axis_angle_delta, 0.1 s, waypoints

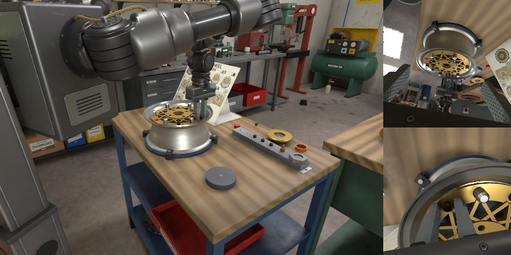R 462 -266 133, 0 0 -100, -91 41 0, 22. L 535 110 307, -21 -60 -77, 94 -33 0, 110. Base. Camera -294 -621 477, 80 42 -43, 46 -89 -1

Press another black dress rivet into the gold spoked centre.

right position: 0.0 -0.1 1.3; rotation: -0.16 -0.15 -0.97 0.2
left position: 0.0 0.0 0.1; rotation: -0.08 -0.13 -0.99 0.4
base: 0.0 0.0 0.0
